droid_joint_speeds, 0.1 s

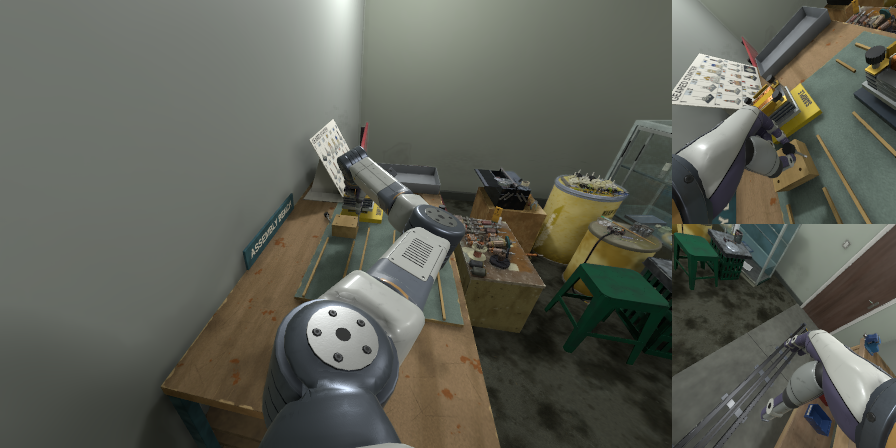R joints 97 15 -73 84 -120 94 -117, 625 1 272, 0 0 -100, 100 0 0, 96, tips 15 -12 123, 21 106 124, 4 106 125, -13 107 122, -28 104 102. L joints 76 47 87 64 -52 -66 -43, 237 896 112, -3 5 -100, -33 -94 -3, 7, tips 15 -31 125, 15 -60 126, 7 -44 66, -10 -42 59, -22 -41 54. Torso joints 667. Base. Head 83 31. Camera 61 89 551, 10 85 -52, 99 -12 0

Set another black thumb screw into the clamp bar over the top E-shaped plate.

[0.00, 0.00, 0.00, 0.00, 0.00, 0.00, 0.00, 0.00, 0.000, 0.000, 0.000, 0.000, 0.000, 0.000, 0.000, 0.000, 0.000, 0.000, 0.000, 0.000, 0.000, 0.000, 0.000, 0.03, -0.15, -0.08, 0.17, -0.02, 0.00, 0.05, 1.00, 0.005, -0.021, -0.005, 0.005, 0.019, -0.005, 0.000, 0.000, 0.000, 0.000, 0.000, 0.000, 0.000, 0.000, 0.000, 0.000, 0.000, 0.000, 0.00, 0.00, 0.00]
